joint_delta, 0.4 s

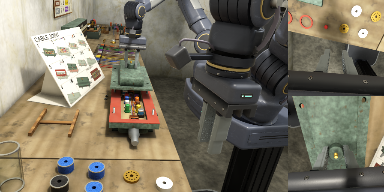R joints 46 28 58 114 -49 65 -45, 396 -243 162, 0 0 -100, 99 -14 0, 31. L joints 12 12 -17 96 -16 63 -22, 392 432 217, 1 0 -100, 0 -100 0, 26. Torso joints 586. Base. Camera 601 729 427, -25 -89 -38, -97 24 9

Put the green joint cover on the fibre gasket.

R313577485465480545665487 L501500500500501499499500 B500500500
